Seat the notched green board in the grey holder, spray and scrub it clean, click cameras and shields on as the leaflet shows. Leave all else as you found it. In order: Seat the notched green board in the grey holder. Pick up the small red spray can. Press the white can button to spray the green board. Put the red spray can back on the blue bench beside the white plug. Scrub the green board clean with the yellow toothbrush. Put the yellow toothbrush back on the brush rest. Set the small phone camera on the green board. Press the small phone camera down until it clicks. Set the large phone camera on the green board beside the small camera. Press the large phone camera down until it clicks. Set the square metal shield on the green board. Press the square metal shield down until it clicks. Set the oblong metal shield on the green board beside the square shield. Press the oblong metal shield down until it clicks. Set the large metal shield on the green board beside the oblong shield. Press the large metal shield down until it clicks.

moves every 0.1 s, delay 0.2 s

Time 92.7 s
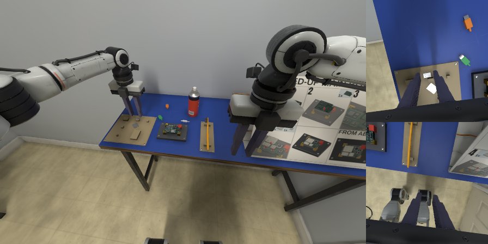C544 R544582301499600493599500488030e614522279 L445605369500600500599500486034e415535300 E502545

L500504500500499500500
L500508500500498500500
L500512500
L500513500
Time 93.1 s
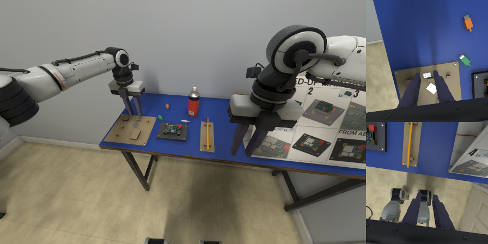C544 R544582301499600493599500488030e614522279 L444606369500600500599500486034e414535300 E502545

L500509500
hold
hold
L500501500500500500497
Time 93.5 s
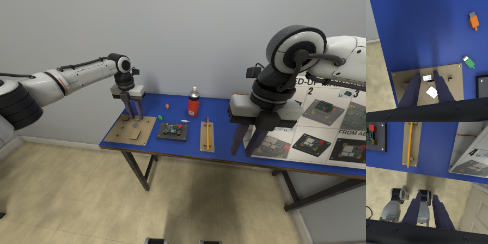C544 R544582301499600493599500488030e614522279 L444611369500600500599500488034e415537300 E502545

hold
hold
hold
L500501500500500500497
hold
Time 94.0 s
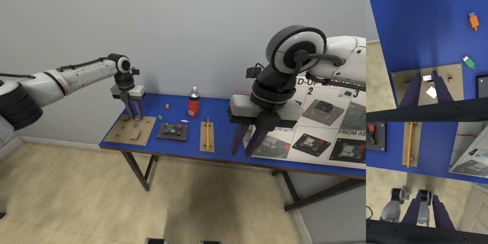C544 R544582301499600493599500488030e614522279 L444611369500600500599500488031e414537300 E502545

L500501500500500500497
hold
L500501500500500500497
hold
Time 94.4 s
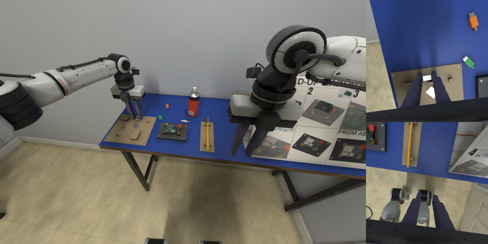C544 R544582301499600493599500488030e614522279 L444611369500600500599500488025e414537300 E502545

L499501500500500500497
hold
hold
L500501500
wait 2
L500487500
L503474498
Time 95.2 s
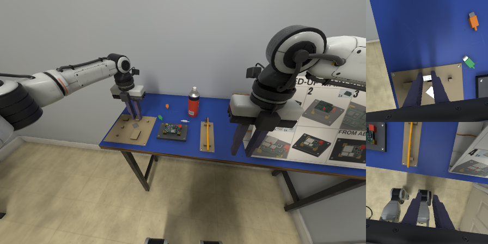C544 R544582301499600493599500488030e614522279 L444611369500600500599500488022e414537300 E502545

L518470490e498482499
L534477481
L544486475
L548494471
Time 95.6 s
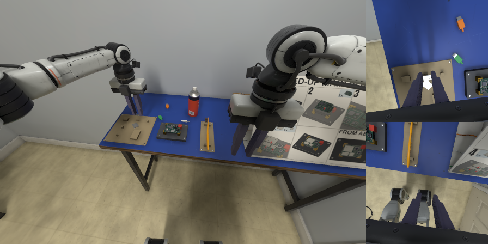C544 R544581301499600493599500488030e614522279 L450600366500600500599500488022e414532300 E502545

L550498470
L550498471e517496506
L546500473499501500500e519497506
L539503477e516499504
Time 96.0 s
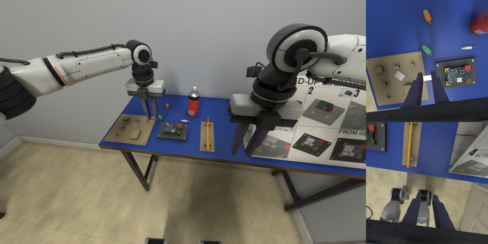C544 R544581301499600493599500488030e614522279 L471597353500600501599500488022e416530301 E502545

L524512485
L509517494
L502512499
L501504500
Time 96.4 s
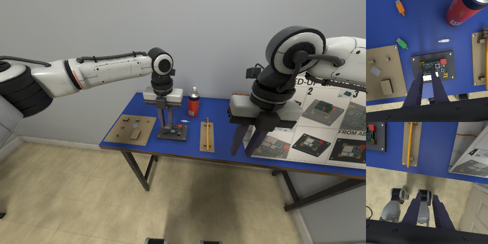C544 R544582301499600493599500488030e614522279 L485601345499600500599501487022e423530303 E502545

L500500500500500499500
hold
hold
L500501500
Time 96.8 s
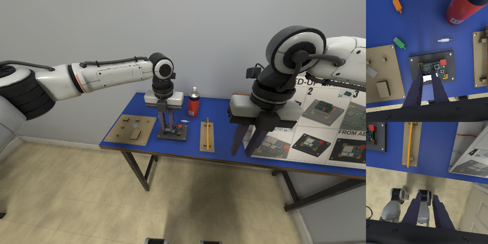C544 R544582301499600493599500488030e614522279 L486603345500600500599500487022e423532303 E502545

L500502500
L500503500
L500503500
hold
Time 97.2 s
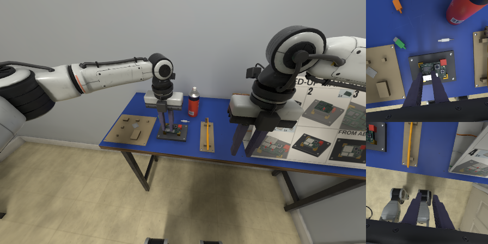C544 R544582301499600493599500488030e614522279 L486604345500600500599500487022e423532303 E502545

hold
hold
L500500500500500500506
hold
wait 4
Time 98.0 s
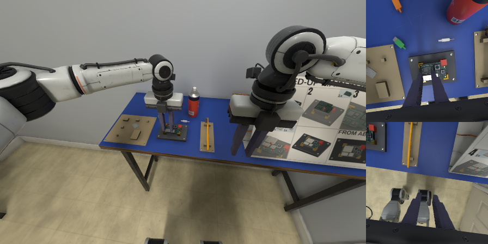C544 R544582301499600493599500488030e614522279 L486604345500600500599500487022e423533303 E502545

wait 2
L500499501
L500496500
L495495499
L485497498
L484501498
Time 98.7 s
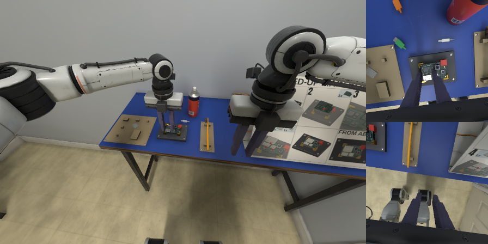C544 R544582301499600493599500488030e614522279 L486604345500600500599500487028e423533303 E502545

L492505499
L499506500
hold
hold
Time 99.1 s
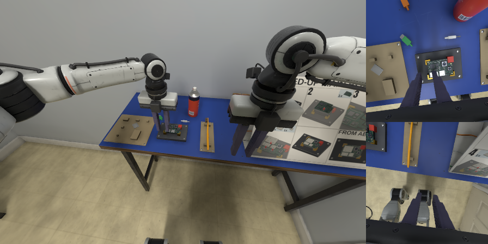C544 R544582301499600493599500488030e614522279 L481604344500600500599500487028e418533302 E502545

L500506500
L500509500
L499512500
L499514500
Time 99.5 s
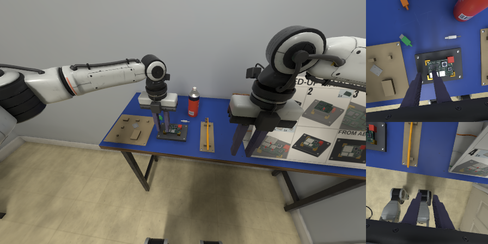C544 R544582301499600493599500488030e614522279 L481604344501600500599500487028e418533302 E502545

hold
L499513500
L499508500
L499503500
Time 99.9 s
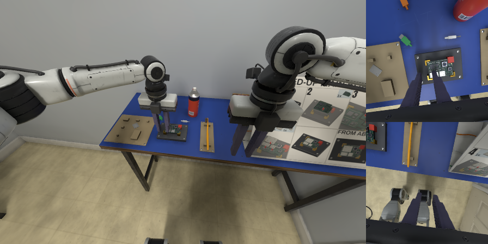C544 R544582301499600493599500488030e614522280 L481605345502600500599499487027e418534302 E502545

L499502500
L500502500
hold
L500502500500500501500
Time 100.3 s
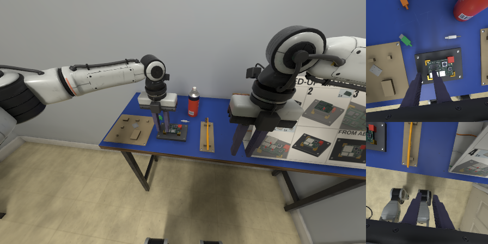C544 R544582301499600493599500488030e614522279 L481604344501600500599499487028e418534302 E502545

hold
L499498500500500501508e501494500
L498486500
L493478503500496500500
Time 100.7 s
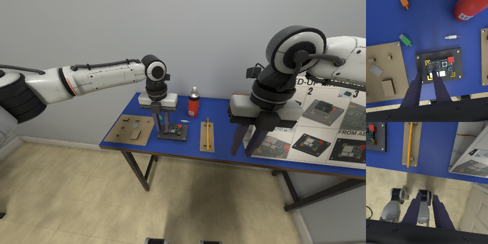C544 R544582301499600493599500488030e614522279 L481604344500600500599500487028e419533302 E502545

L475484509500485500500
L459496514500474500500
L450504517500469500500
L449507517500468500500e476500489
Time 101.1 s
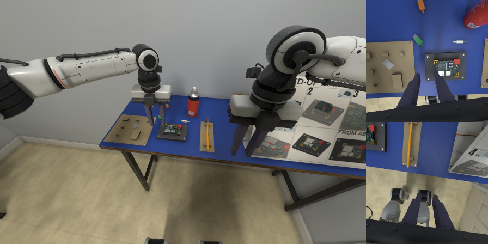C544 R544582301499600493599500488030e614522279 L473598347500600500600500503036e415530301 E502545

L452508516500467500500
L459510514500471500500
L473514509500484501500
L486514505
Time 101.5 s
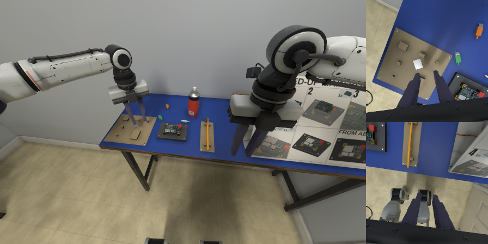C544 R544582301499600493599500488030e614522279 L451601354500600500586500550036e405530296 E502545

L495509502
hold
L500500500500500500500
hold
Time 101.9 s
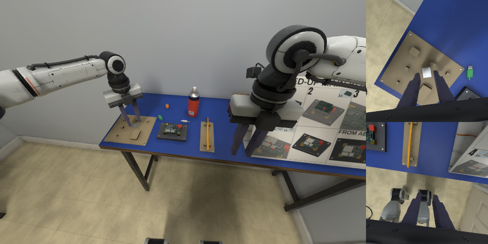C544 R544582301499600493599500488030e614522279 L445605356500600500582500558036e403533295 E502545

L500501500
L501505500
L500509500
L500512500
L500512500
L500507500
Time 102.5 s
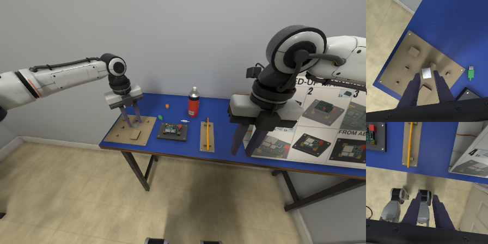C544 R544582301499600493599500488030e614522279 L445607356500600500582500558036e403534295 E502545

hold
hold
hold
L500501500500500500497
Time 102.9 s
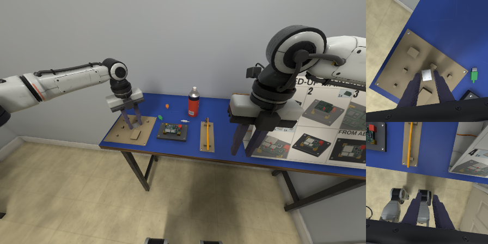C544 R544582301499600493599500488030e614522279 L445611356500600500582500558036e403536295 E502545

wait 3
L500501500500500500497
L500501500500500500497
L500501500500500500497
L500501500500500500497
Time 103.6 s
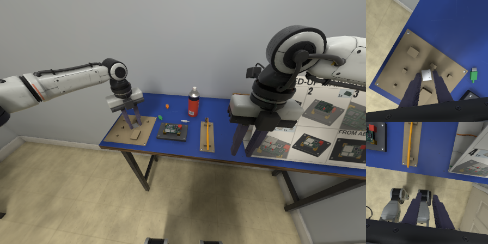C544 R544582301499600493599500488030e614522279 L445611356500600500582500558031e403536295 E502545

L500501500500500500497
L500501500500500500497
L500501500500500500497
L500501500500500500497
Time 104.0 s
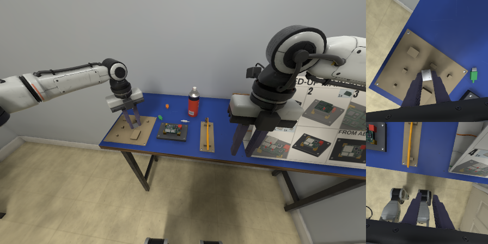C544 R544582301499600493599500488030e614522279 L445611356500600500582500558025e403536295 E502545

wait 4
L500486500
L502472500500498500500
L507471499500487500500e503484501
L512480498500474500500
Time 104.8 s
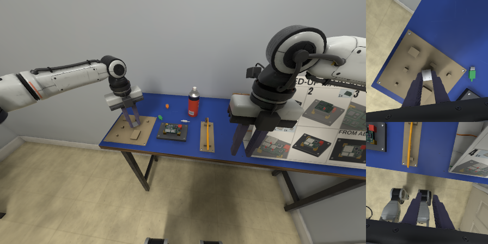C544 R544582301499600492599500488030e614522279 L446606356500600500581500558024e402535294 E502545

L513490498500464500500
L513496498500458500500
L514499498500456500500e508495504
L516499497500455500500
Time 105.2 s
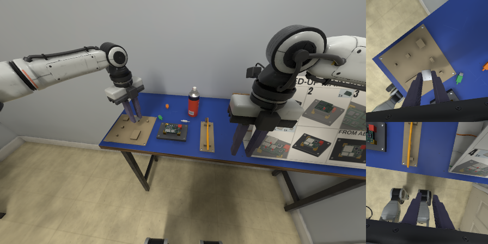C544 R544582301499600493599500488030e614522279 L450599355500600500549500587024e404530295 E502545

L516499497500455500500
L516499497499456500500
L516499497499456500500
L516500497500455500500e508496503
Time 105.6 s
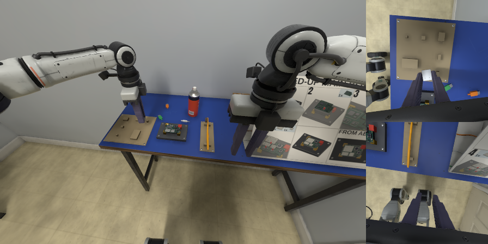C544 R544581301499600493599500488030e614522279 L457598354500600500483500598024e407529297 E502545

L515500497500455500500e508495503
L516499497500455500500e509496503
L516499498500455500500
L516499497500456500500
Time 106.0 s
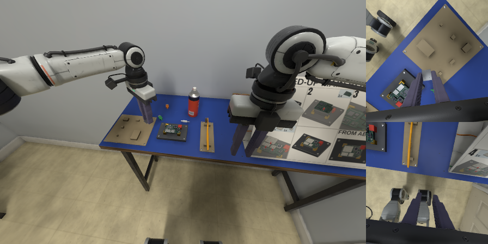C544 R544582301499600493599500488030e614522279 L464599353500600500424500565024e412528299 E502545

L516499497500456499500
L516499497500455499500e509496503
L516499497500455500500
L516499497500455500500
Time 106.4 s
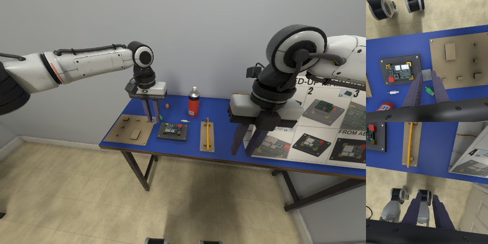C544 R544581301499600493599500488030e614522279 L472598351500600500400500501024e416527300 E502545

L516500497500455500500
L515500498500455500500e512495503
L515500498500456500500
L513499498500456500500
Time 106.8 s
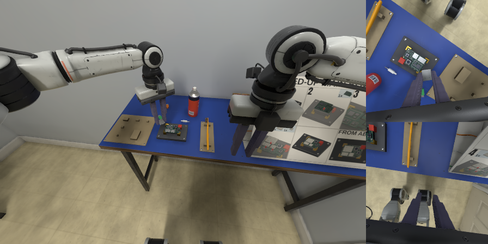C544 R544582301499600493599500488030e614522279 L479598350500600500422500437024e421526302 E502545

L511500497500460500500
L509503498501466499500
L508512499501480499500
L506518499500494500500e506505502
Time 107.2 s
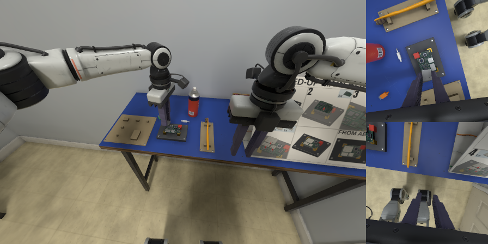C544 R544582301499600493599500488030e614522279 L484598349500600500475500403024e425525303 E502545

L503513499
L501504500500500500500
hold
hold
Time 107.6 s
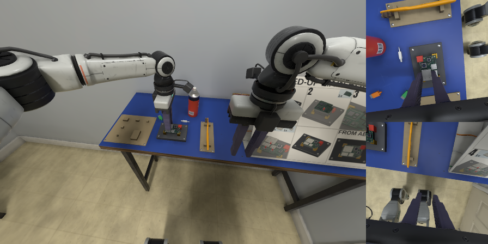C544 R544582301499600493599500488030e614522279 L486603349500600500486500401024e427527303 E502545

L500501500
L500502500
L500503500
L500503500
hold
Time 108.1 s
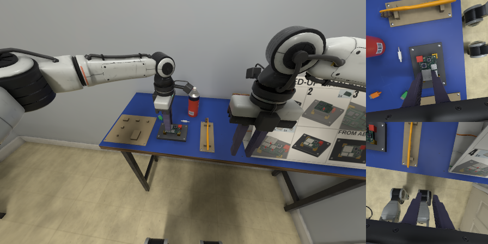C544 R544582301499600493599500488030e614522279 L486604349500600500486500401024e427527303 E502545

hold
L500500500500499500506
hold
L501500500500500500500
hold
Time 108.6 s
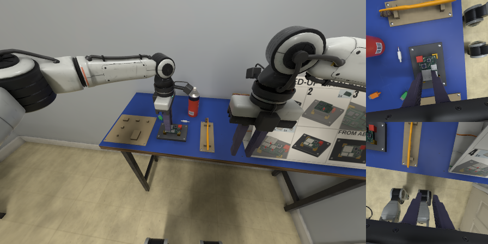C544 R544582301499600493599500488030e614522279 L486605349500600500487500401024e427527303 E502545

L500500500
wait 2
L500497500
L500495501
L502496509
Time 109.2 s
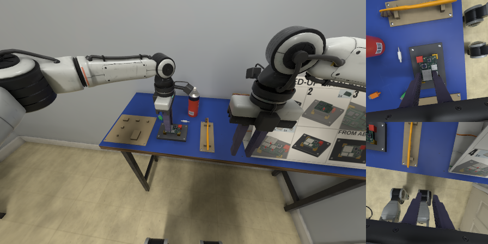C544 R544582301499600493599500488030e614522279 L487605349500600500487500401030e427527303 E502545

L505499517
L504504513
L501506504
L500504500
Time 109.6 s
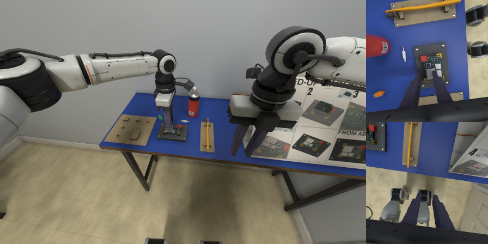C544 R544582301499600493599500488030e614522279 L487603353500600500487500401030e431528304 E502545

L500502500
hold
hold
L500505500
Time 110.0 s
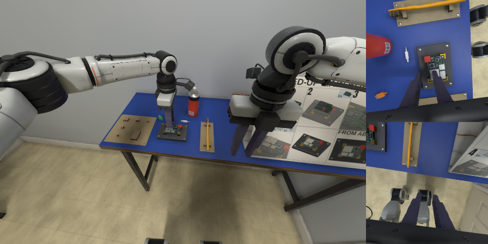C544 R544582301499600493599500488030e614522279 L488604354500600500487500401030e432529304 E502545

L500508500
L500510500
L500512500
L500512500
hold
L500507500
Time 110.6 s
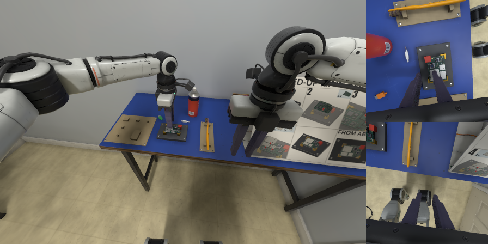C544 R544582301499600493599500488030e614522280 L488605354500600500487500401030e432529305 E502545

L500503499
L500502500
L500502500
hold
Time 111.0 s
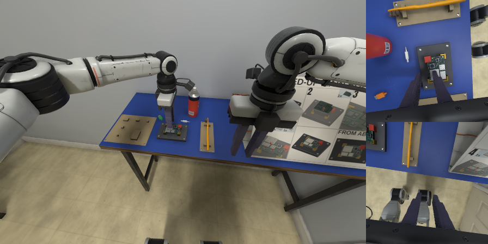C544 R544582301499600493599500488030e614522279 L488605354500600499487499401030e432529304 E502545

hold
L500491500500500500530
L499479498
L497470492e491480496
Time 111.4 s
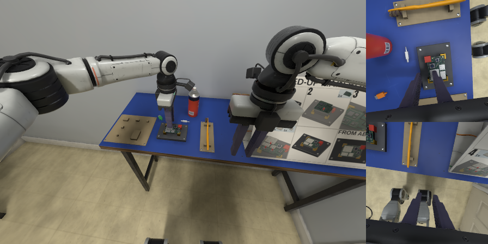C544 R544582301499600493599500488030e614522279 L488604354500600500487500401030e432529304 E502545

L495467486
L495473485
L497482488
L498491493
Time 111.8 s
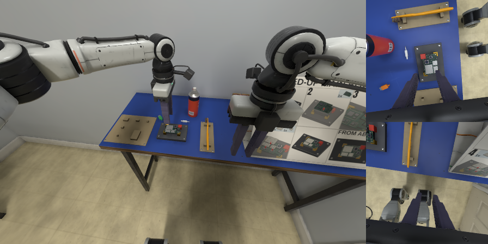C544 R544582301499600493599500488030e614522279 L486591350500600500487500401057e428522303 E502545

hold
hold
hold
hold
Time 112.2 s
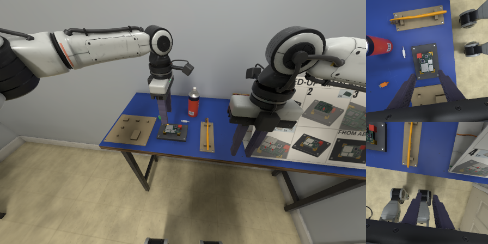C544 R544582301499600493599500488030e614522279 L486588347500600500487500401060e426519302 E502545

hold
hold
hold
hold
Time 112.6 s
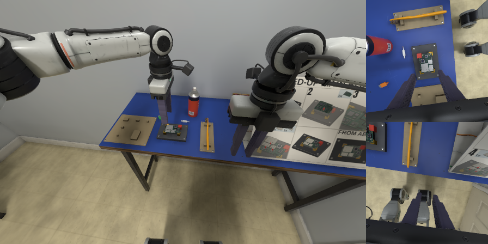C544 R544582301499600493599500488030e614522279 L486588347500600500487500401060e426519302 E502545

hold
hold
hold
hold
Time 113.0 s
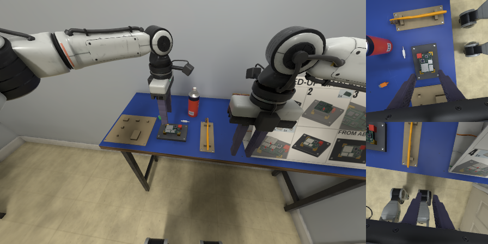C544 R544582301499600493599500488030e614522279 L486588347500600500487500401060e426519302 E502545

done
